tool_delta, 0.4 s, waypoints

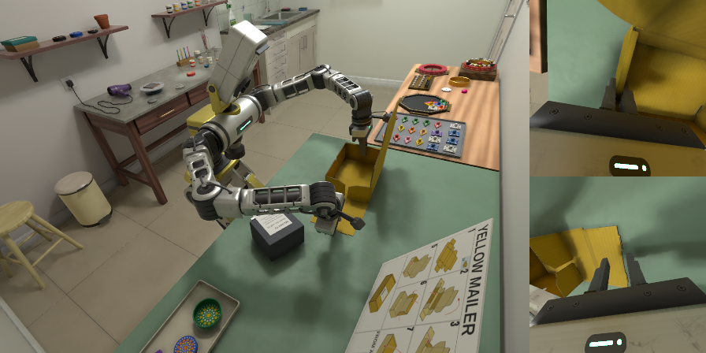R 151 639 551, 27 90 35, -42 44 -80, 30. L 327 622 894, 15 99 -8, -50 0 -87, 9. Base. Camera 672, -6 62 78, 100 10 0

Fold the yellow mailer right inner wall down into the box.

R498492512528495504500 L505500476500500500491 B500500500
